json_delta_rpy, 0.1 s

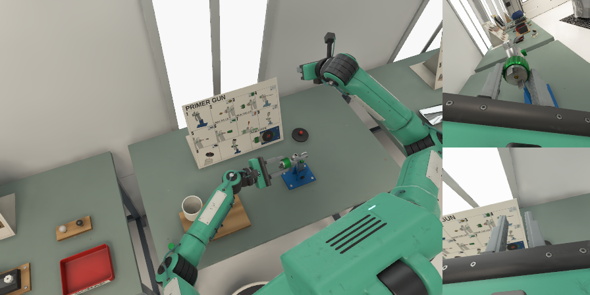R 635 -485 447, 75 -20 -63, -26 -97 0, 26. L 478 -314 175, -20 -98 0, -81 17 -56, 39. Base. Camera 114 189 1180, 46 -29 -84, -55 -84 -1

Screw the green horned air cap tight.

{"left": {"grip": 0.49}}
